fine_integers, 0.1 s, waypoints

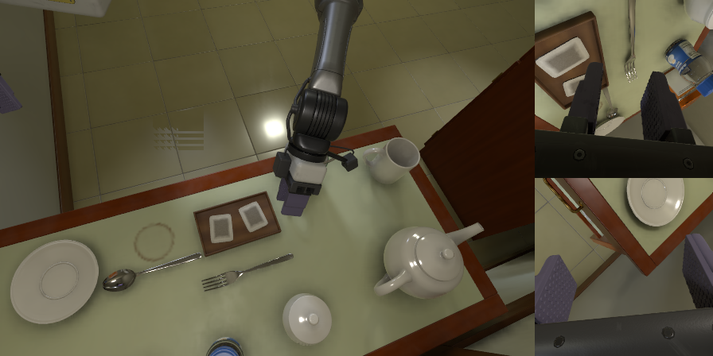R 420 107 246, 44 39 -81, 89 -10 44, 94. L 441 587 115, 60 -11 -80, 80 17 58, 36. Base. Camera 641 508 635, -42 6 -90, -9 99 10
42025,10687,24563,20932,20898,9593,9400,44105,58693,11493,16788,19159,4387,3575,0,0,0

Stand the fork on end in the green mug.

42083,10639,24505,20936,20907,9592,9400,49336,58369,8115,14685,20613,-1519,3661,-7,7,-1
